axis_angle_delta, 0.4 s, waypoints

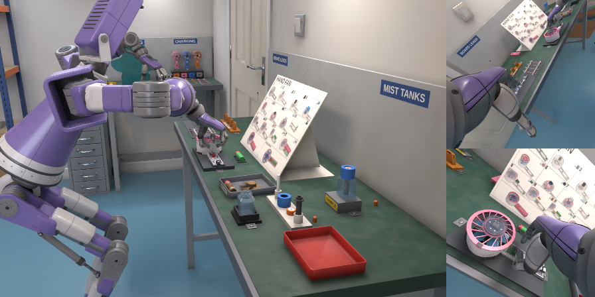R 495 -160 42, 0 0 -100, 100 1 0, 10, tips 18 29 107, 18 65 108, 6 44 70, -11 41 62. L 339 401 187, 0 0 -100, -82 57 0, 96, tips 15 12 123, 21 -106 124, 4 -106 125, -13 -107 122. Base. Camera 220 -1483 480, 22 93 -31, 97 -23 -1

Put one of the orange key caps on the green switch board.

right position: 0.1 0.0 0.5; rotation: 0.03 -0.07 -1.00 0.8; gripper: 0.6; thumb: 0.0 0.3 0.0; index: 0.0 -0.2 0.0; middle: 0.0 0.0 0.3; ring: 0.1 -0.1 0.3
left position: 0.0 0.0 0.1
base: 0.0 0.0 0.0
